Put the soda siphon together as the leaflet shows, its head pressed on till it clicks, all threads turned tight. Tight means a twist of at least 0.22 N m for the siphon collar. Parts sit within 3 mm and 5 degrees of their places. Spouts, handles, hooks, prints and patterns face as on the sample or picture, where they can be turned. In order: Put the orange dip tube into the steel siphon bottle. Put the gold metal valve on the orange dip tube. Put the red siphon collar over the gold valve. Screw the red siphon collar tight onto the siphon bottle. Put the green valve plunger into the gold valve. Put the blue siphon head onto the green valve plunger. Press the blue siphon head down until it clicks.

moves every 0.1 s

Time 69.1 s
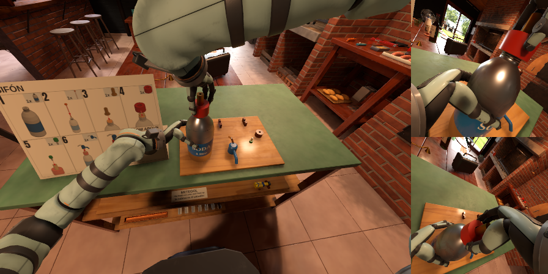C549 R496558326500600500562501579042t512512604i521567605m505566605e551494288 L494587326595531494493500400081t513511603i517413604m504413606e403602256

R501499500500517499500
Rt504520496
R501499499
hold
Rt503516498i499493499m500493499
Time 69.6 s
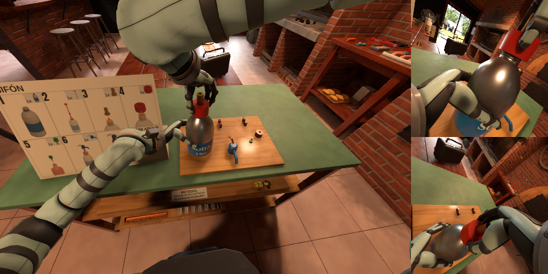C549 R496558326500600500573500568042t512512604i521567605m505566605e546492286 L494587326595531494493500400081t513511603i517413604m504413606e403602256

R501499499500498500500t501505500i500498500m500498500
R501499499500495500500t500499500i500501500m500501500
R501499500500490500500t500499500i500501500m500501500
R501499500500485500500t500499500i500502500m500502500
R500499499500475500500t500498500i500502500m500502500
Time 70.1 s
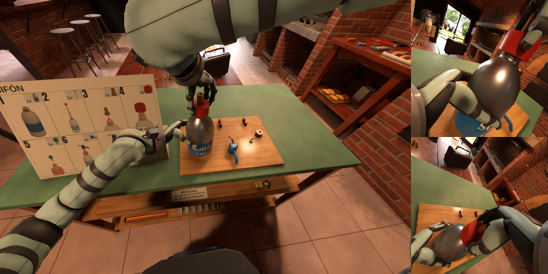C549 R496558326500600500562500578047t512509604i521568605m505568605e551493287 L494587326595531494493500400081t513511603i517413604m504413606e403602256

R501499499500466500500t500495500i500505500m500506500e535519516
R502498499500457500500
R502498499500451500500t500497500
R501499499500448500500
R501499499500448501500
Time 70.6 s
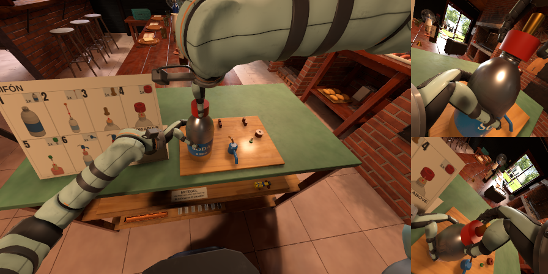C549 R496558326501600500485500599056t512505604i521573605m505574605e573508295 L494587326595531494493500400081t513511603i517413604m504413606e402602256

R501499499500448501500
R501499499499448500500
R501499500499448500500
R500499500499448501500 Li500519503m499513500
R500499499499448501500i499500500
